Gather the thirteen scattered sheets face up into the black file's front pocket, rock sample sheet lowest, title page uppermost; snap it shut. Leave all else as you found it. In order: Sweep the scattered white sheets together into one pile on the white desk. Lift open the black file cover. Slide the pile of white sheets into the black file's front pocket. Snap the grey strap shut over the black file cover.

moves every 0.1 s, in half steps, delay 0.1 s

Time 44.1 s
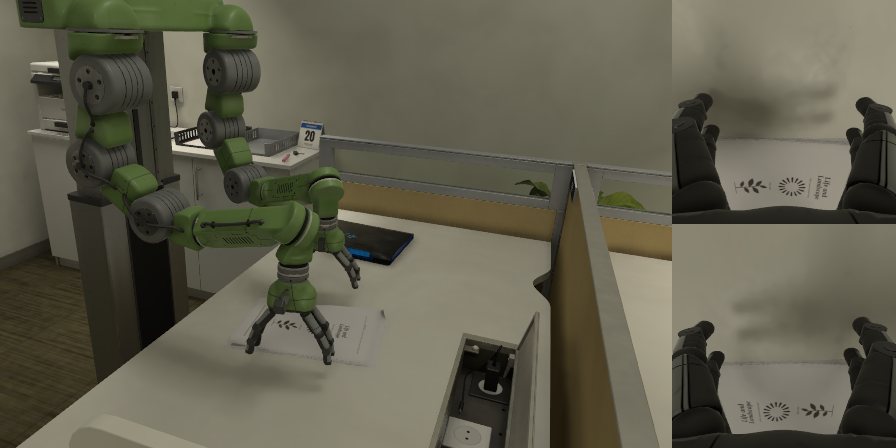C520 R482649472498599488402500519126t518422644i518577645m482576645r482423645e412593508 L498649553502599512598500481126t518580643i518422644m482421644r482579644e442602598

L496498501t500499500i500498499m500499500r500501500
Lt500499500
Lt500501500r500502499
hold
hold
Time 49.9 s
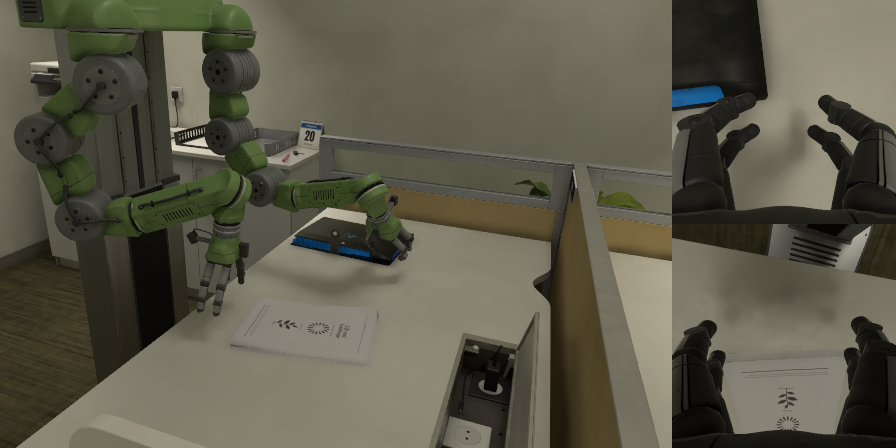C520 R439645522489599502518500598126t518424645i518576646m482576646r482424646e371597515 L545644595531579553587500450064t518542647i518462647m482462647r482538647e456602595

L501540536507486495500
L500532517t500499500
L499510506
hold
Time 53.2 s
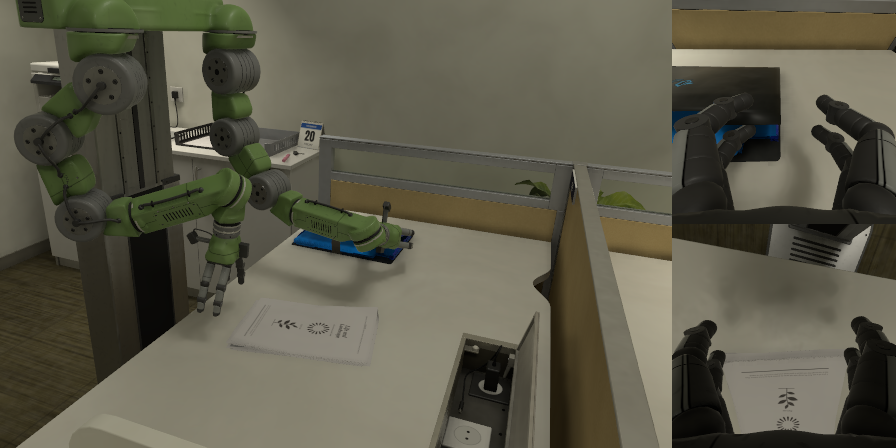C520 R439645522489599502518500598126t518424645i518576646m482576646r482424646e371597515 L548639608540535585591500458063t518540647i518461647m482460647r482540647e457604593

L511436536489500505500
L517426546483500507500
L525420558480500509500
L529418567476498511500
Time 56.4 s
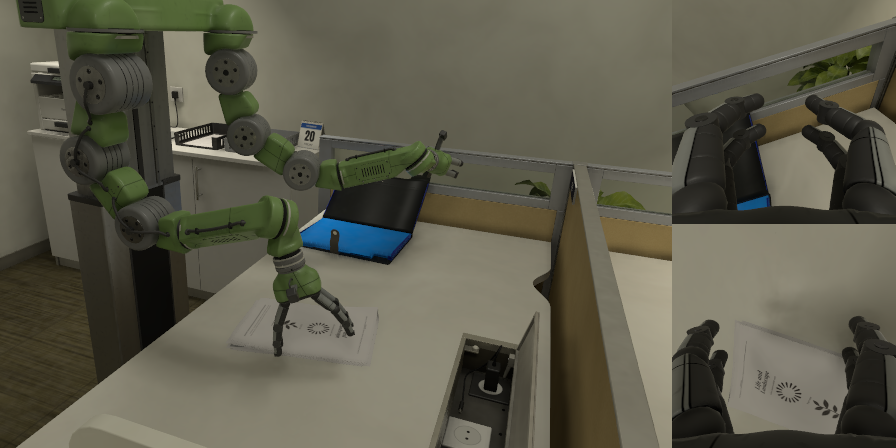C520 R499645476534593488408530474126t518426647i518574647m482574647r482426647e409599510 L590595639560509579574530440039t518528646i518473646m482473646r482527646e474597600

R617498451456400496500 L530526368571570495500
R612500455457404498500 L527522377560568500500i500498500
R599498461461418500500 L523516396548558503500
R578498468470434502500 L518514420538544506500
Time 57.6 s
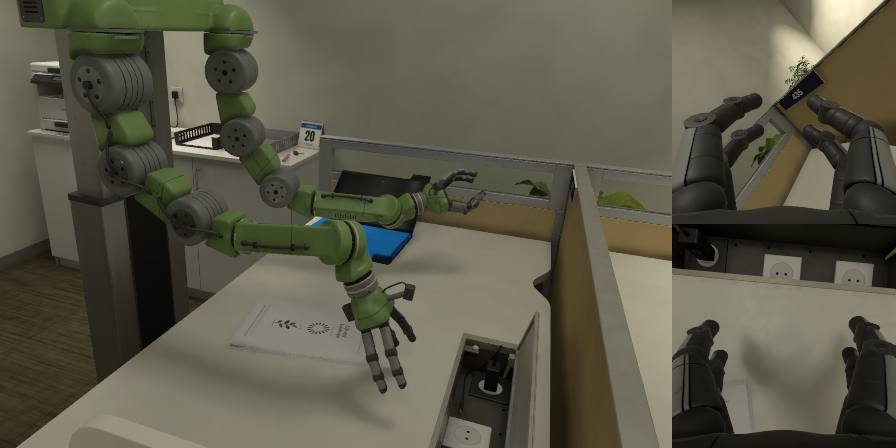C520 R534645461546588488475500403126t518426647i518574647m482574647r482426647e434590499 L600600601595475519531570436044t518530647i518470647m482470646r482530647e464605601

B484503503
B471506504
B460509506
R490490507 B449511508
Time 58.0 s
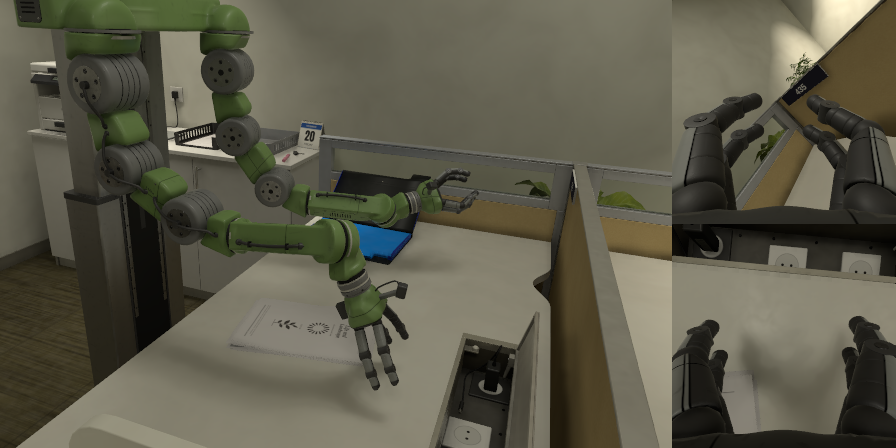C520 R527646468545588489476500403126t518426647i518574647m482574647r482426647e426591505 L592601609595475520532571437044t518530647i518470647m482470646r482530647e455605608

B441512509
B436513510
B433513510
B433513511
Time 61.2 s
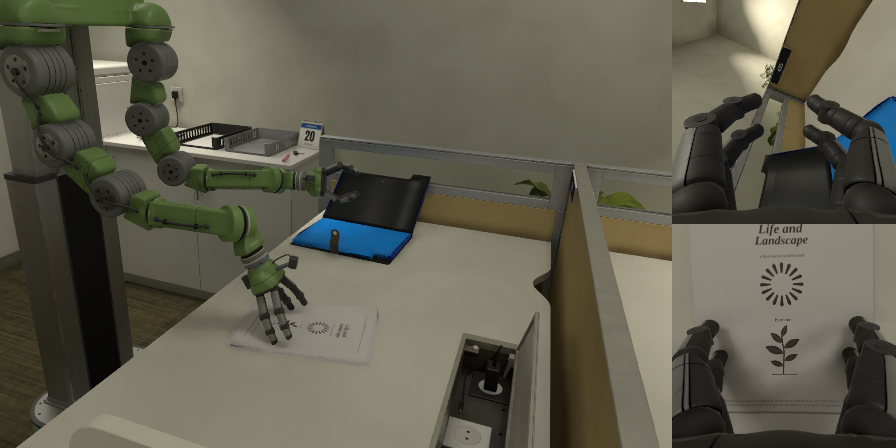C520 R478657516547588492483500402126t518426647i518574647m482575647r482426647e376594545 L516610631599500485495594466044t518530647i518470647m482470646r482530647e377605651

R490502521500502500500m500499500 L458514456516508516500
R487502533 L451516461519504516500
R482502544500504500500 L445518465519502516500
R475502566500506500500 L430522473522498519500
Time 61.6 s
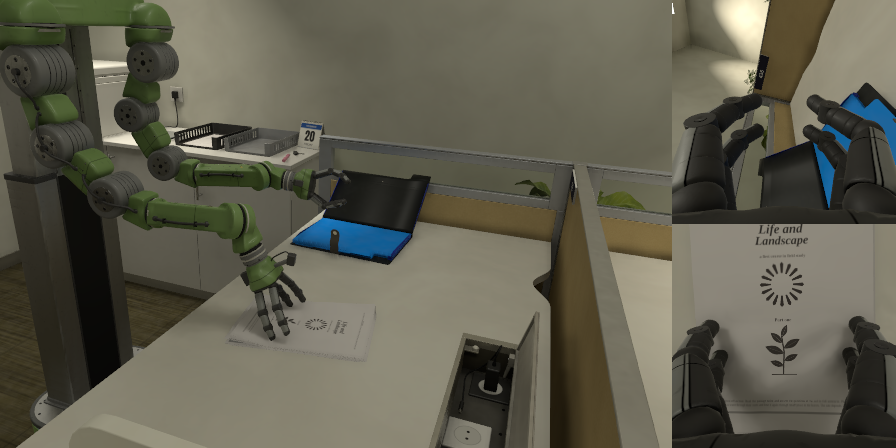C520 R476657522547588491481500402126t518426647i518574647m482575646r482426647e373596548 L506614623597514483482596478044t518530647i518470647m482470646r482530647e370603651

R466502589500506500500 L418526479526496521500
R461502609500506500500 L406530490529492521500
R458502616500508500500m500498501 L400532499530488518500
R456502620500508500500 L395536507533486516500
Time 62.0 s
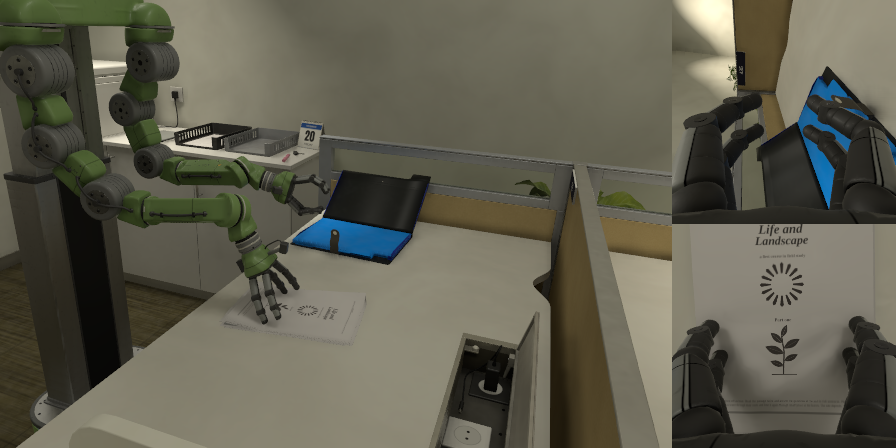C520 R469657541546588489476500403126t518426647i518574647m482575646r482426647e364600556 L488621620595530492469595496044t518530647i518470647m482470646r482530647e358602656

R456502620501508502500 L396538511535486512500
R458502619501508502500 L394542515539486507500
R458502619500508500500 L394544515543490502500
R461502612500508500500 L395546514544496497500
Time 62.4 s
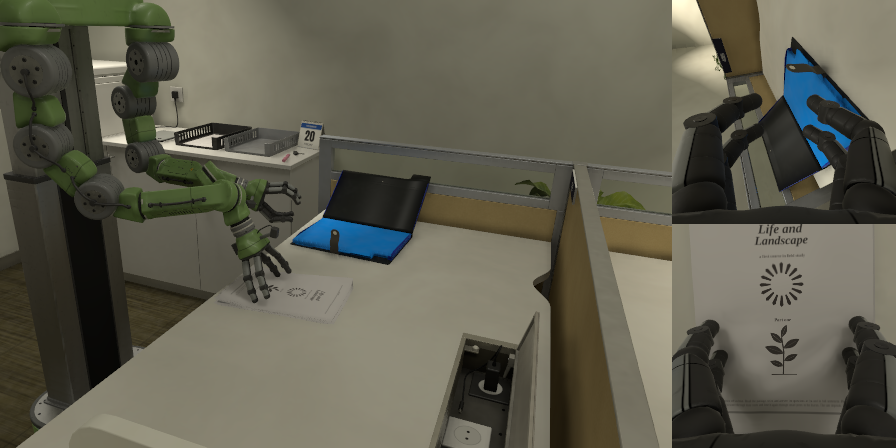C520 R461657565545588486471500404126t518426647i518574647m482574646r482426647e356602563 L466629624593535510464591518044t518530647i518470647m482470646r482530647e349601667

R462502604501508502500 L399548511542502493500
R467502586501506502500m500498501 L401550505530510491500
R473502570500504500500 L407552496513518494500
R481502550500504500500 L414556484496524498500
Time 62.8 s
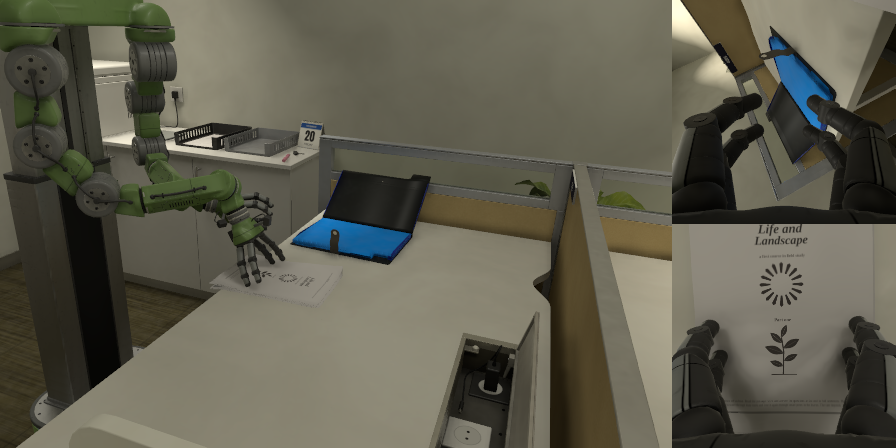C520 R455657583545588484466500406126t518426647i518574647m482574647r482426646e354603567 L447638625596527511471588538044t518530647i518470647m482470646r482530647e350599682

R487502531 L420558472483528504500
R493498515 L428562459477530509500
R496494505 L437564447472528512500
R496478498 L443566435472526512500
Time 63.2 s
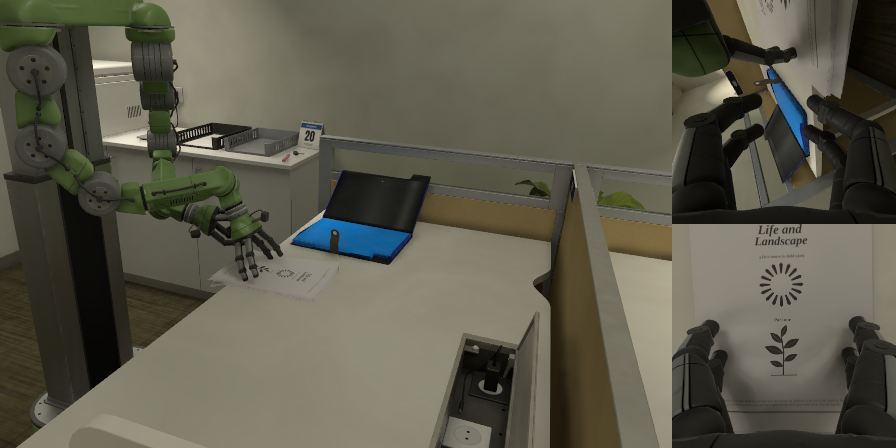C520 R454657587544588483465500406126t518426647i518574647m482574647r482426646e354602568 L432649617595530488475592530044t518530647i518470647m482470646r482530647e359597692

R496454491m500499500 L447564427470522513500
R494434470m500501499 L455558431473518514500
R489428445 L462546441476512511500
R485434411 L472532456484508509500
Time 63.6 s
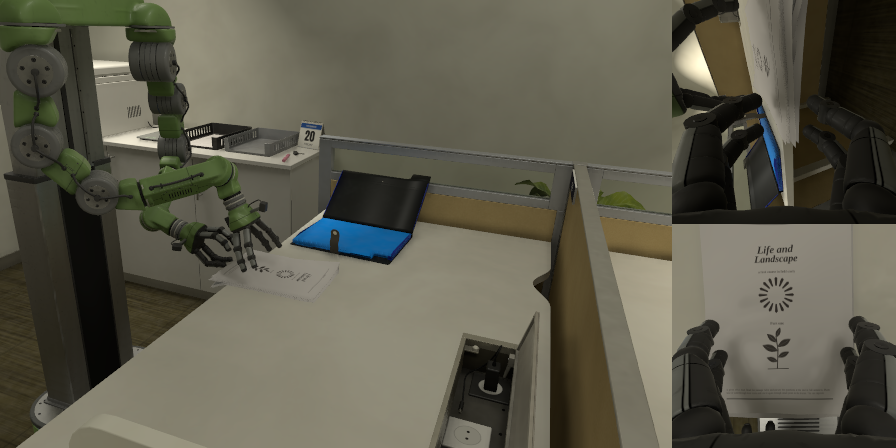C520 R452646582544588484466500406126t518426647i518574647m482573647r482426646e352601566 L424660604590533471471594516044t518530647i518470647m482470646r482530647e367601688

R482442382 L481520469490504507500
R481458363 L490512485
R482474354
R482488350
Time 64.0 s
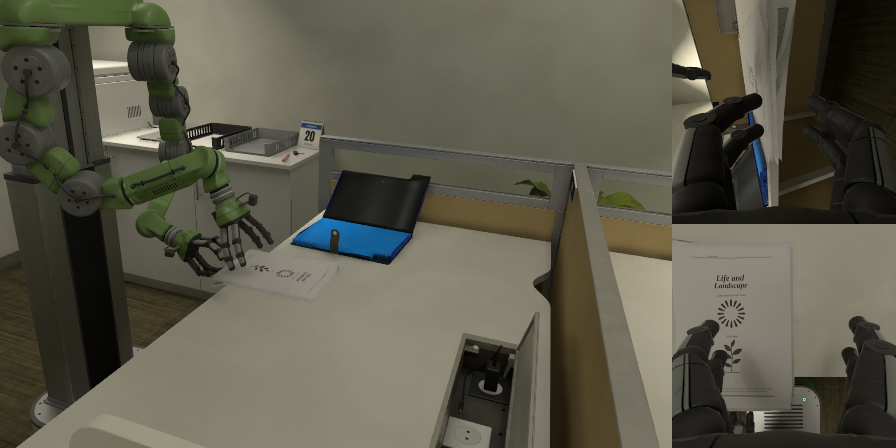C520 R449637556544588484466501406126t518426647i518574647m482574646r482426646e347600560 L421663599588534468468594512044t518530647i518470647m482470646r482530647e369602685

R482496347
R483500356
R486500367
R490500393
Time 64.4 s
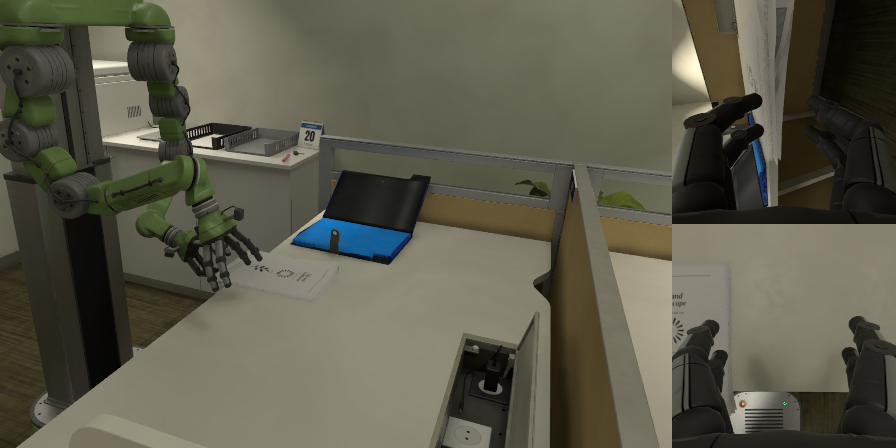C520 R446636527544588485466501406126t518426647i518574647m482574646r482426646e346600556 L421663599588534468468594512044t518530647i518470647m482470646r482530647e369602686

R493500422
R496498459
R497498485
hold
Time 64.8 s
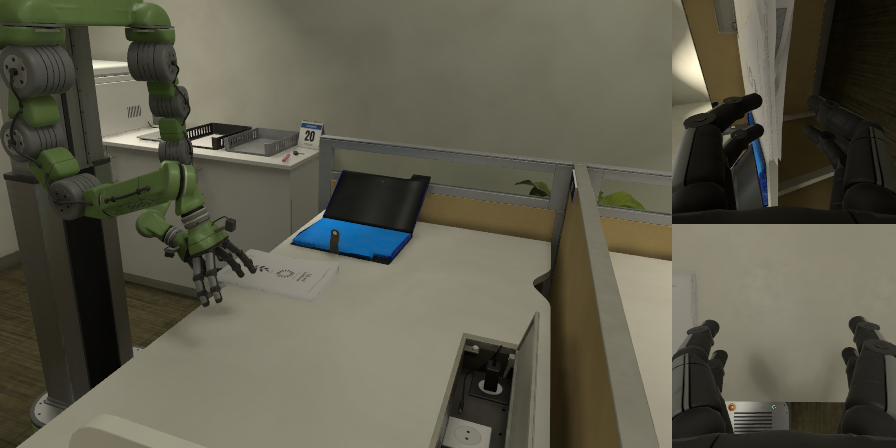C520 R445637516544588484466500406126t518426647i518574647m482574646r482426646e347600554 L421663599588534468468594512044t518530647i518470647m482470646r482530647e369602686

hold
L519498492t500498500i500501500m500501500r500499500
L543496485t500494500i500505500m500505500r500495500
L554496483500502500500
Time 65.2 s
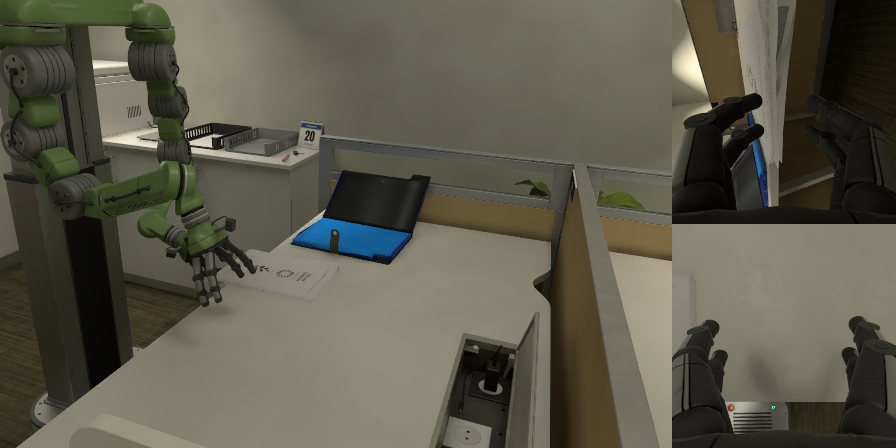C520 R445636516544588484465500406126t518426647i518574647m482574646r482426646e347600554 L425663598588534468468594512041t518528647i518471647m482471646r482528647e365603684

L550496485t500494500i500505500m500505500r500495500
L541496486t500494500i500505500m500504500r500495500
L531496488t500494500i500505500m500504500r500495500
L515498494t500494500i500505500m500504500r500495500
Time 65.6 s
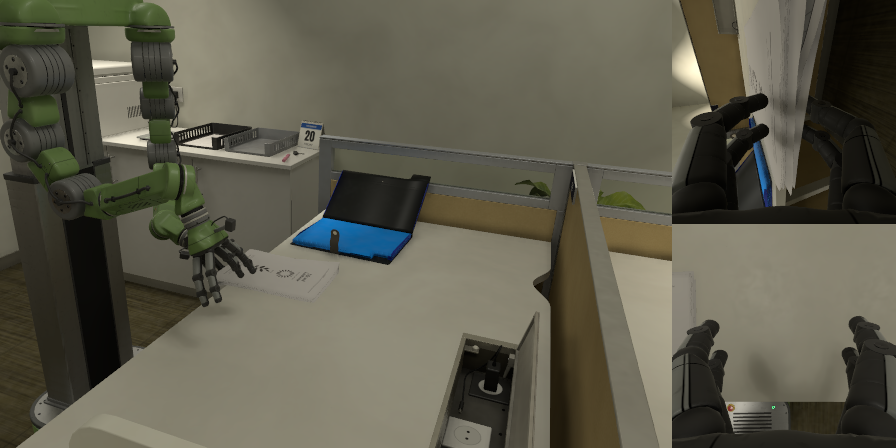C520 R445636516544588484465500406126t518426647i518574647m482574646r482426646e347600554 L434663595588534467468594513026t518520647i518478647m482477646r482522647e358604680

Lt500495500i500505500m500504500r500495500
Lt500495500i500505500m500504500r500495500
L498498501t500495500i500505500m500504500r500495500
Lt500495500i500505500m500504500r500495500
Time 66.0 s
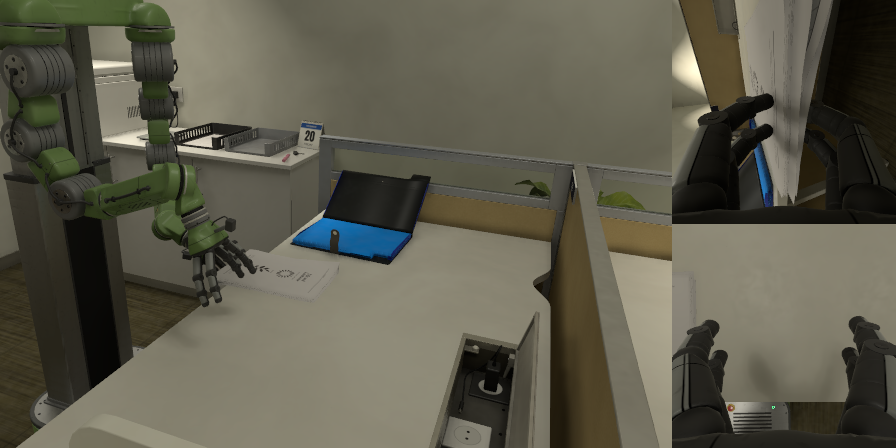C520 R445636516544588484465500406126t518426647i518574647m482574646r482426646e347600554 L435663595588534467468594513014t518513647i518483647m482481646r482516647e358604679

Lt500495500i500505500m500504500r500495500
Lt500495500i500505500m500504500r500495500
Lt500495500i500505500m500504500r500495500
Lt500494500i500505500m500504500r500495500
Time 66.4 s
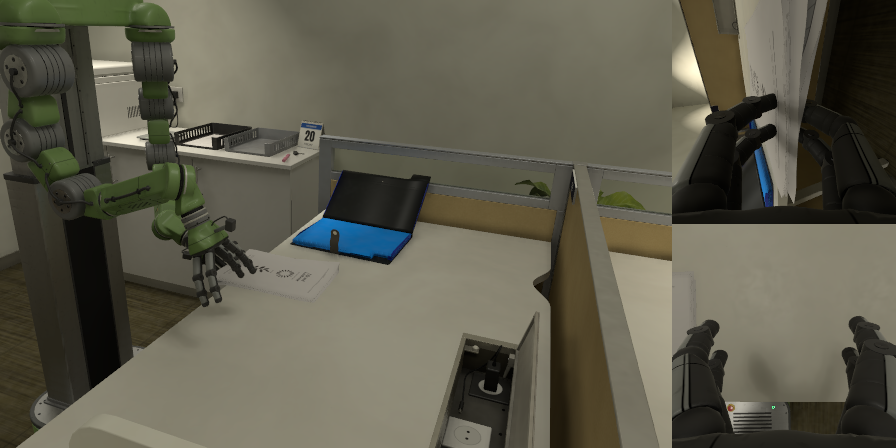C520 R445636516544588484465500406126t518426647i518574647m482574646r482426646e347600554 L435663595588534467468594513003t518507647i518488647m482486646r482511647e358604679

Lt500494500i500506500m500504501r500494500
Lt500494499i500507499m500504500r500494500
Lt500497499i500504499m500505500r500494500
Li500504498m500507499r500493499
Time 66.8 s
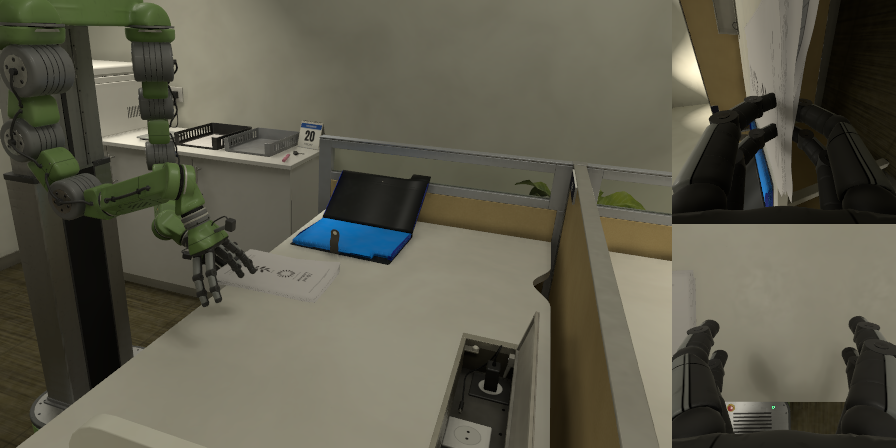C520 R445636516544588484465500406126t518426647i518574647m482574646r482426646e347600554 L435663595588534467468594512002t518505648i518487649m482488648r482506648e358604679

hold
Lt500495498i500508497m500506498r500494497
Lt500491496i500513495m500511495r500489494
Lt500488494i500518492m500516492r500484491
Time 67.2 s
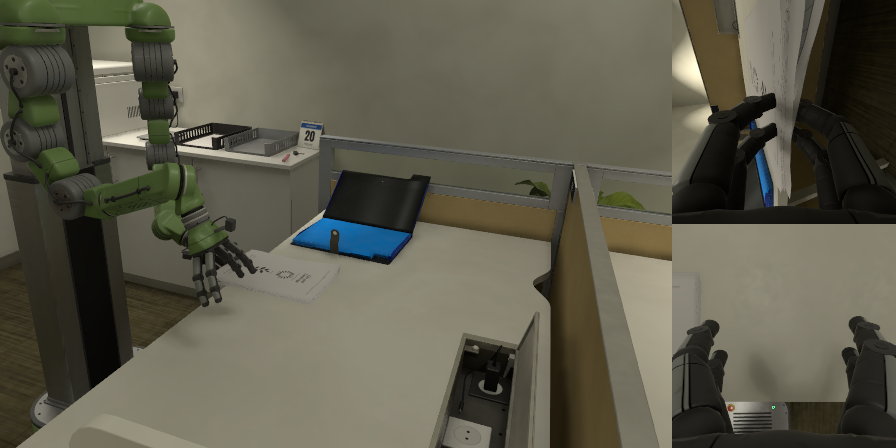C520 R445636516544588484465500406126t518426647i518574647m482574646r482426646e347600554 L435663595588534467468594512002t518505648i518487648m482488648r482506648e358604679

Lt500487494i500520492m500518492r500482491
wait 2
L498496501i500520491
L500488500501500504500
L502476499504500509500m500517492
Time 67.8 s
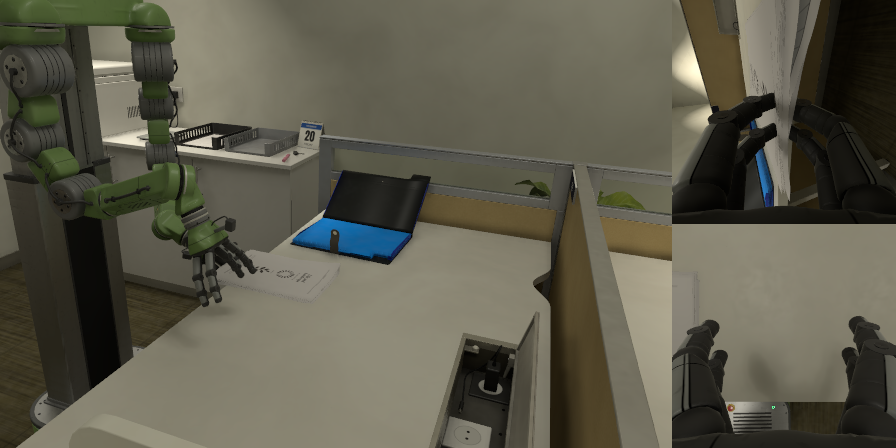C520 R445636516544588484465500406126t518426647i518574647m482574646r482426646e347600554 L435662595588534467468594513001t518504648i518487648m482488648r482506648e357604680

L504462499506500513500
L508444497507498514500
L513428494507498517500
L518412490508500519500
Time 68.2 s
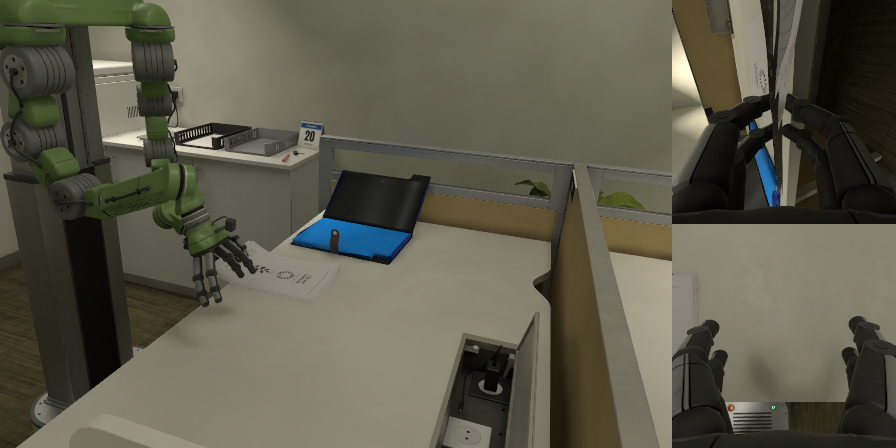C520 R445636516544588484465500406126t518426647i518574647m482574646r482426646e347600554 L436654594584544469459590516001t518504648i518487648m482488648r482505648e355600681

L522402490509500520500
L526394489510498522500
L530388487510498522500
L533388487509500520500
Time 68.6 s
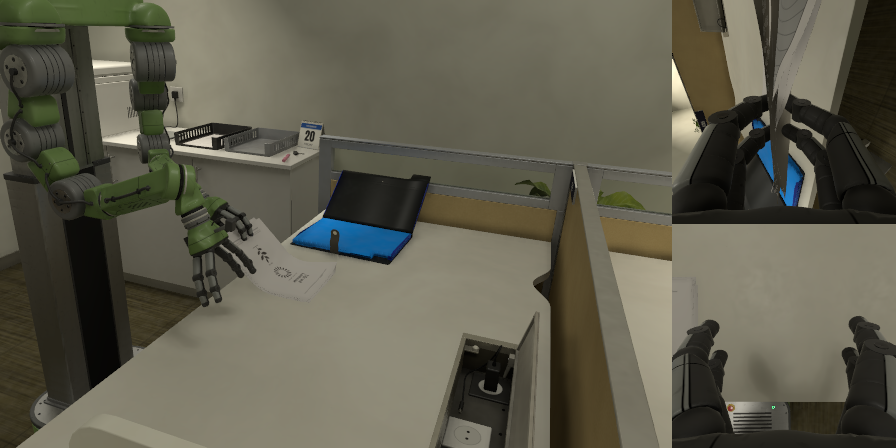C520 R445636516544588484465500406126t518426647i518574647m482574646r482426646e347600554 L441634592577558473446582521001t518504648i518487648m482488648r482505648e353597674

L534388486508500519500
L534394486509500516500
L536394485507500514500
L539386486506498508500
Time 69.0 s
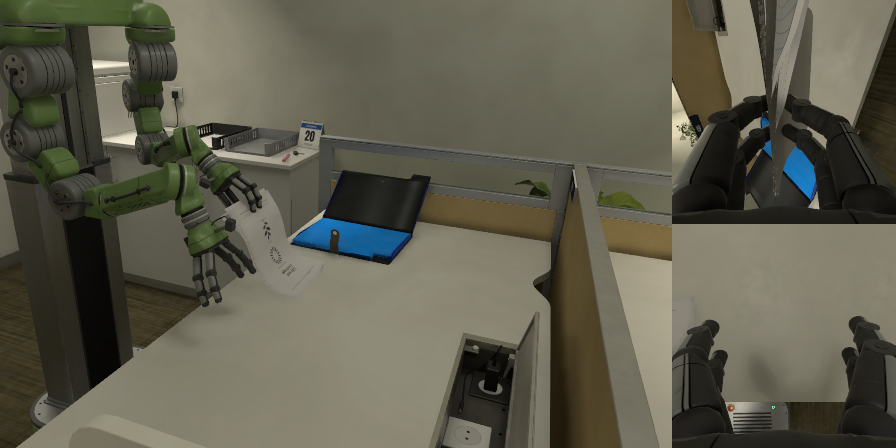C520 R445636516544588484465500406126t518426647i518574647m482574646r482426646e347600554 L448612590569568476437573526001t518504648i518487648m482488648r482505648e361594660

L543372488
L544372511501498497500
L547378536498500494500
L551392553497500492500
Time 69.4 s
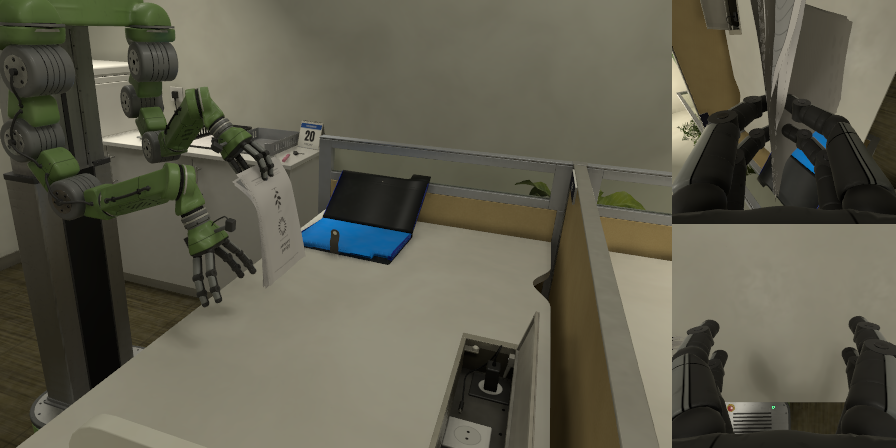C520 R445637516544588484465500406126t518426647i518574647m482574646r482426646e347600554 L459585591568569478436572527001t518504648i518487648m482488648r482505648e371587648

L561404557496500491500
L575426560498500489500e551486482
L589444562496500488500e557492488
L601466566496502488500
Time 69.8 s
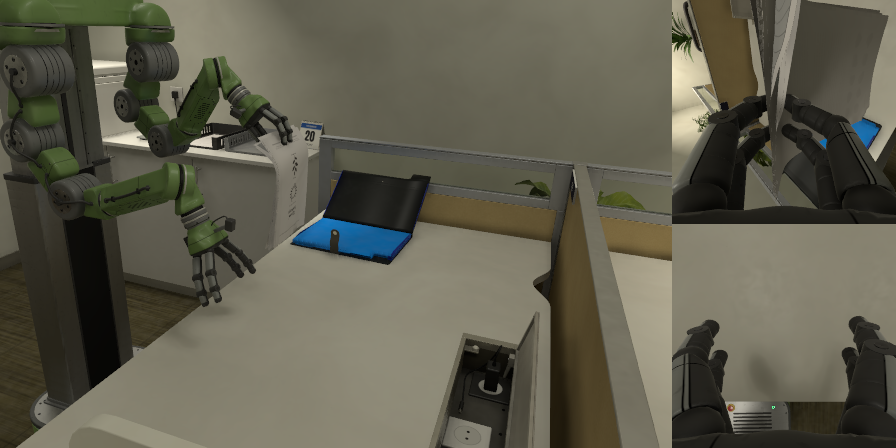C520 R445636516544588484465500406126t518426647i518574647m482574646r482426646e347601554 L471570601572565476440576526001t518504648i518487648m482488648r482505648e381583644

L610478568495502486500
L616492570494502485500
L622498571493502483500
L624504570493502483500
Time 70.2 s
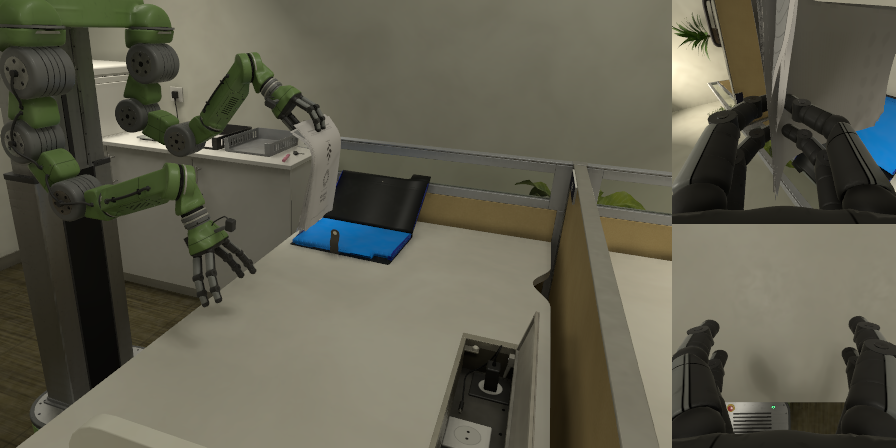C520 R445636516544588484465500406126t518426647i518574647m482574646r482426646e347601554 L495566614577558472447581524001t518504648i518487648m482488648r482505648e394582646

L624506568493502483500
L624510563494502485500
L623514556494502485500
L621522545494500485500
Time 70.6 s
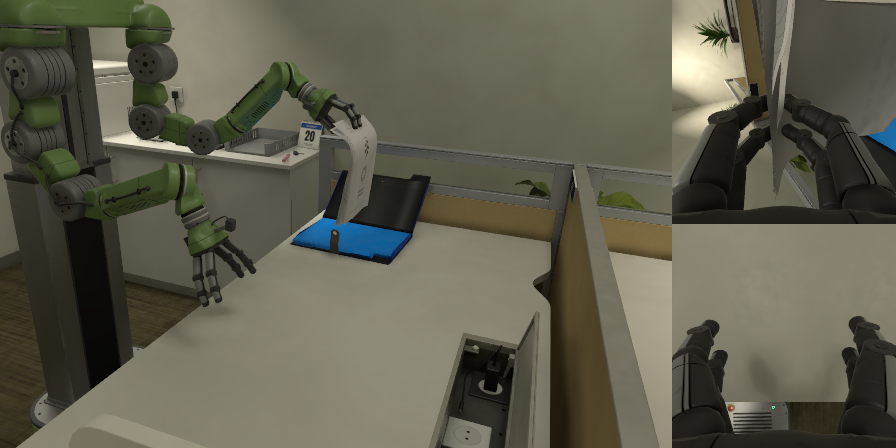C520 R445636516544588484465500406126t518426647i518574647m482574646r482426646e347601554 L521567628581549468456587522001t518504648i518487648m482488648r482505648e408580651

L617530536494500485500
L614542521494500485500
L609552507494500487500
L598560491496500491500
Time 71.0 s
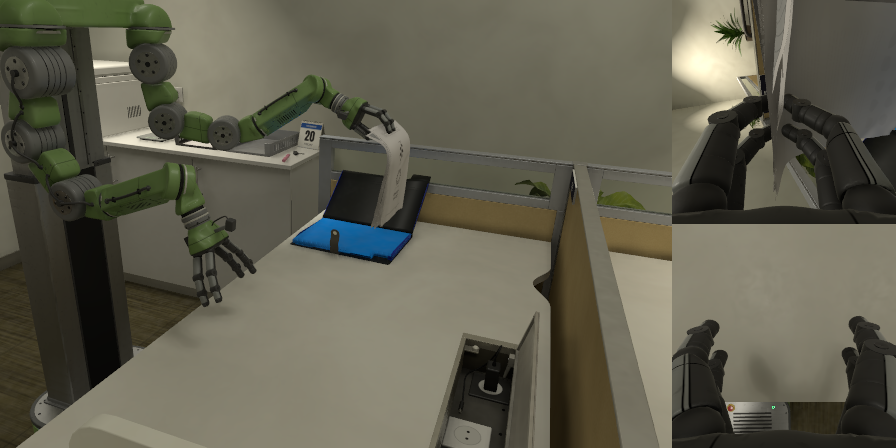C520 R445636516544588484465500406126t518426647i518574647m482574646r482426646e347601554 L545573634585540465465592518001t518504648i518487648m482488648r482505648e422577654

L587562482497500492500
L569558477498498494500
L553550478499498496500
L534552482
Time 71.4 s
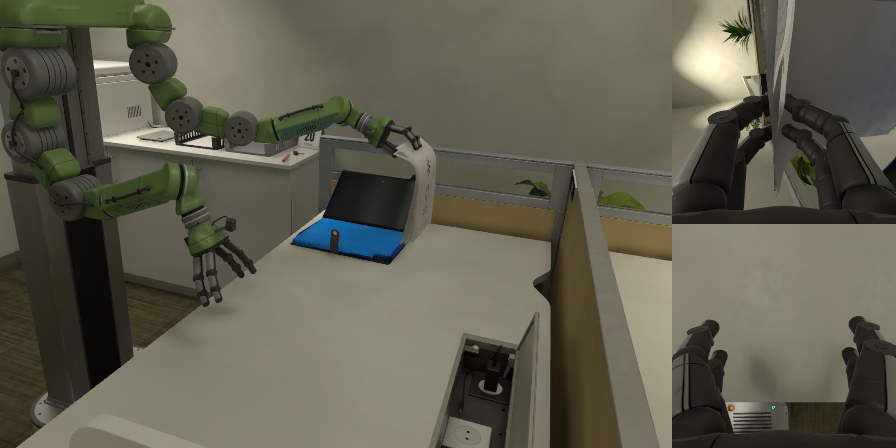C520 R445637516544588484465500406126t518426647i518574647m482574646r482426646e347601554 L563584632587535465468593516001t518504648i518487648m482488648r482505648e432573653

L515558487499500498500
L492562496499500498500
L473554506
L448550519
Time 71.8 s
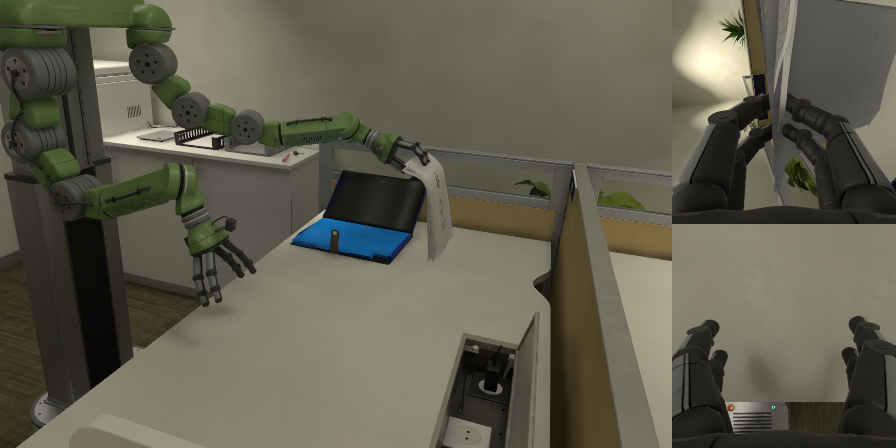C520 R445636516544588484465500406126t518426647i518574647m482574646r482426646e347601554 L565596631587534465469594516001t518504648i518487648m482488648r482505648e432576653

L426540529
L403536540500500500500
L390530544502500503500
L383528549503500508500
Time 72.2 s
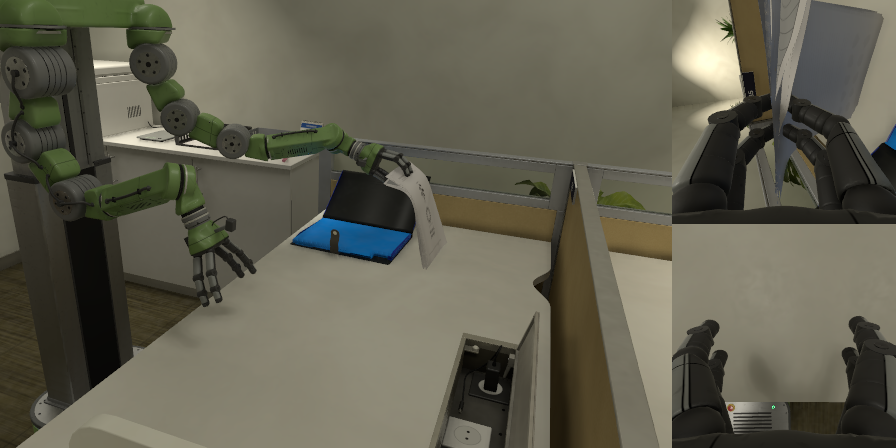C520 R445636516544588484465500406126t518426647i518574647m482574646r482426646e347601554 L550604637587535465469594516001t518504648i518487648m482488648r482505648e415589655

L380526551505500511500
L380530551507500517500
L381534550509502520500
L391542546511502526500
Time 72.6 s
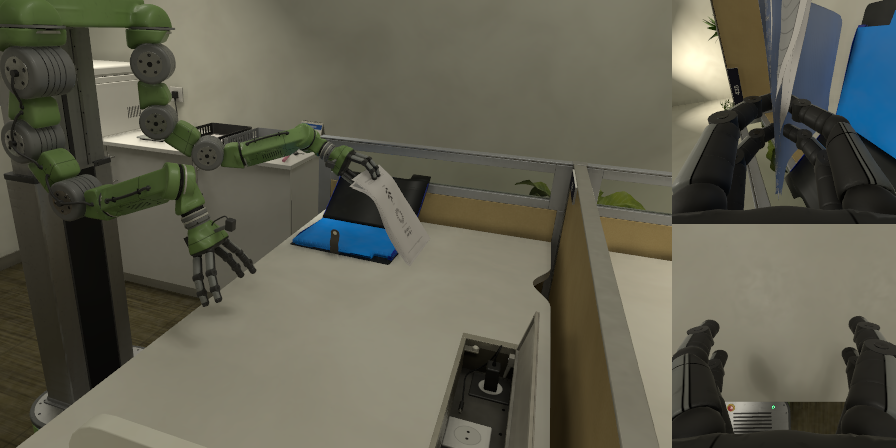C520 R445636516544588484465500406126t518426647i518574647m482574646r482426646e347601554 L526610648583544467460590520001t518504648i518487648m482488648r482505648e396597657

L402550541513500530500
L417560535513500530500
L429568532512500528500
L442576525510500525500
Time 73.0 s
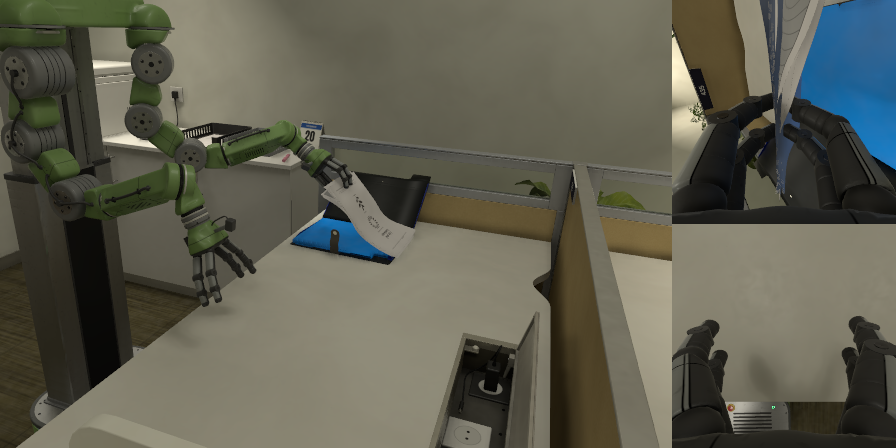C520 R445636516544588484465500406126t518426647i518574647m482574646r482426646e347601554 L507622656573562471444579527001t518504648i518487648m482488648r482505648e386598657

L451574521507500517500
L461570517504500509500
L466562514
L475550510501500502500
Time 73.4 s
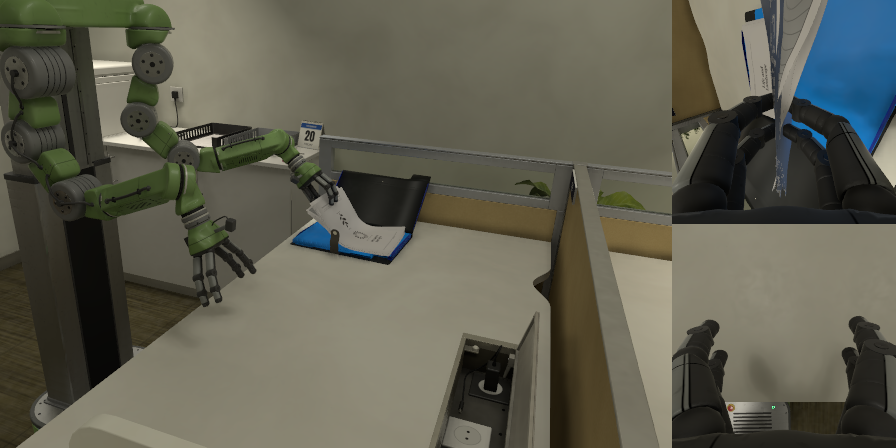C520 R445636516544588484465500406126t518426647i518574647m482574646r482426646e347601554 L498637661566570474437571530001t518504648i518487648m482488648r482505648e381600656

L485536506
L494516502
hold
hold
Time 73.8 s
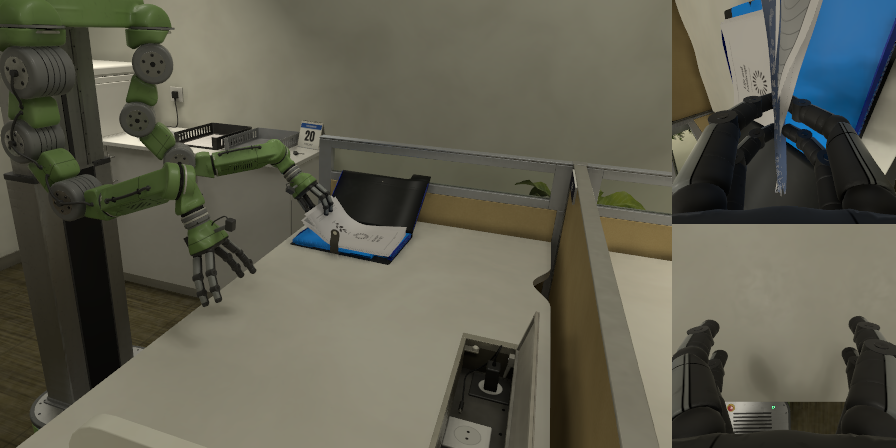C520 R445636516544588484465500406126t518426647i518574647m482574646r482426646e347601554 L495643662566570474436571531001t518504648i518487648m482488648r482505648e380601656

hold
Lr500484492
Lt500495496i500513494m500511495r500491495
L496498501t500508499i500501497m500499498r500506498
L492494503t500517499i500492498m500490499r500515499
L481488508t500517500i500488500m500488500r500517500
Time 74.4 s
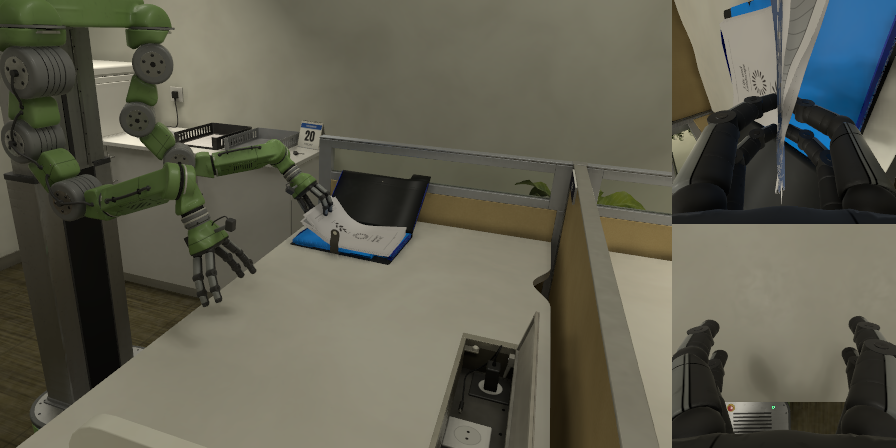C520 R445636516544588484465500406126t518426647i518574647m482574646r482426646e347601554 L495643662566571474436571531009t518512647i518487646m482487646r482511646e379601656

L467482515t500511500i500490501
L452478526t500503500i500496500m500496500r500505500
L444478536i500499500
L447482551
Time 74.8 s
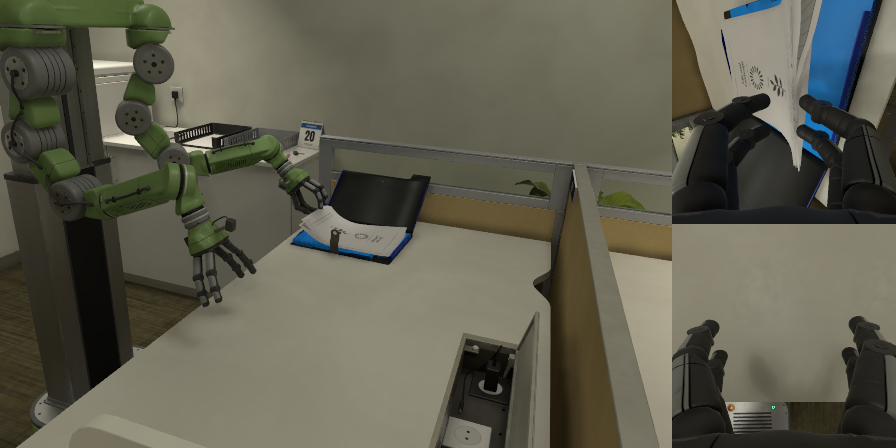C520 R445636516544588484465500406126t518426647i518574647m482574646r482426646e347601554 L486639667566571475436571531028t518522647i518478647m482478647r482522647e373601655

L456488559t500503500i500497500m500497500r500503500
L472494548494494502500t500508500i500492500m500492500r500508500
L489496530487484502500
L498496528474470501500
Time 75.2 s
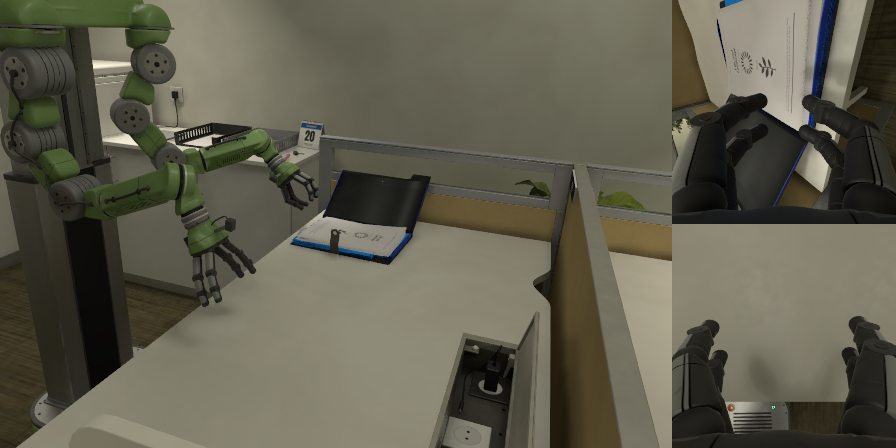C520 R445636516544588484465500406126t518426647i518574647m482574646r482426646e348601554 L480638676567570474435572525041t518529647i518472647m482472647r482528647e371601655

L496496539462456502500
L494494555447442500500
L497494566435434501500
L499496573425430501500
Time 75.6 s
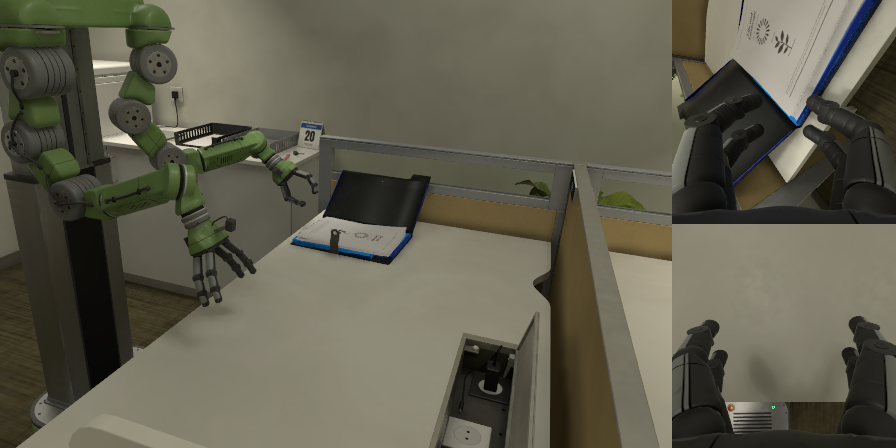C520 R445636516544588484465500406126t518426647i518574647m482574646r482426646e348601554 L480637687575562478434570474044t518530647i518470647m482470647r482530647e371600655

L504496573422430500500
L508498572420432500500
L513500571418434498500
L519504570416440497500
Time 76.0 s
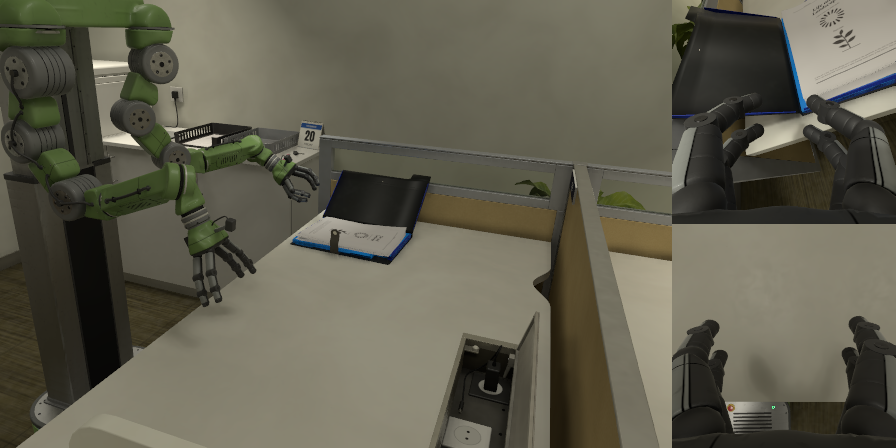C520 R445636516544588484465500406126t518426647i518574647m482574646r482426646e348601554 L482636702584551484461537416044t518530647i518470647m482470647r482530647e374599659

L525508568414444498500
L529508567414448498500
L529510563416452497500
L526510552426460498500
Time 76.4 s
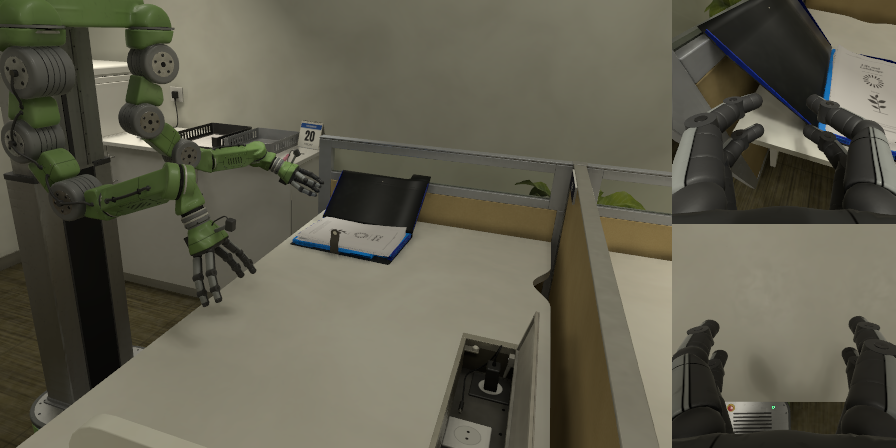C520 R445636516544588484465500406126t518426647i518574647m482574646r482426646e348601554 L489638716590541488496479402044t518530647i518470647m482470647r482530647e381598667

L521506541440468500500
L514504527458478499500
L509502516476486500500
L502500506488494501500
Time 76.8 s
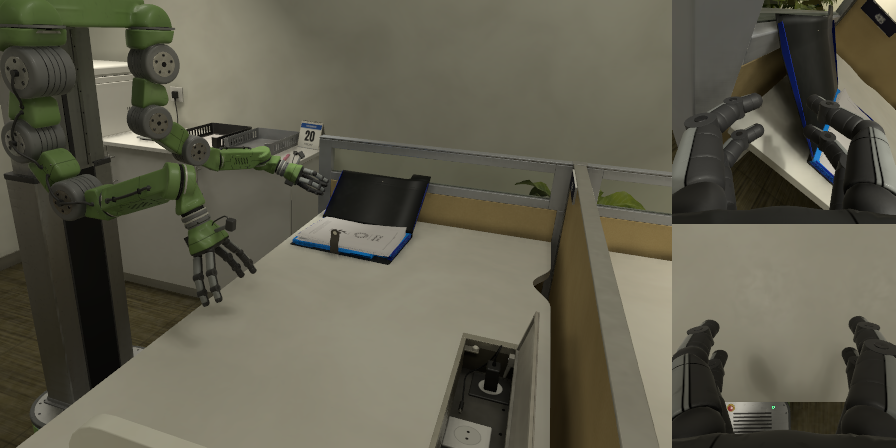C520 R445636516544588484465500406126t518426647i518574647m482574646r482426646e348601554 L492640722592537490512448415044t518530647i518470647m482470647r482530647e385596673

hold
hold
L499498498
L502498496499500498500
L526498485495496496500
